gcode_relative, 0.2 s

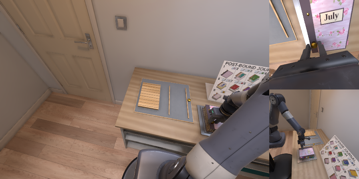R 402 -226 84, 0 0 -100, 12 -99 0, 28. Base. Camera 16 170 731, 62 14 -77, 22 -97 0

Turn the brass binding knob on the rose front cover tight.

G91 G1 X0.4 Y0.0 Z-0.1 A0.2 B0.0 C23.6 S28.0
